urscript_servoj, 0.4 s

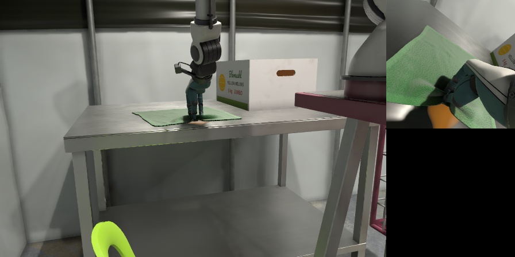R joints 42 47 -24 119 16 -16 21, 507 -629 757, 0 -1 -100, -3 -100 1, 1, tips 16 36 125, 22 51 126, 8 52 126, -13 47 121. Camera 745 316 921, -24 -95 -21, -97 25 -2
servoj([0.7292, 0.8280, -0.4210, 2.0842, 0.2849, -0.2739, 0.3712])
rq_move(254)
set_thumb([0.016, 0.036, 0.125])
set_index([0.022, 0.051, 0.126])
set_middle([0.008, 0.052, 0.126])
set_ring([-0.013, 0.047, 0.121])

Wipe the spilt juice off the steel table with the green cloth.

servoj([0.6533, 0.7972, -0.4250, 2.2156, 0.3257, -0.3499, 0.3878])
rq_move(255)
set_thumb([0.021, 0.079, 0.100])
set_index([0.019, 0.025, 0.112])
set_middle([0.005, 0.039, 0.118])
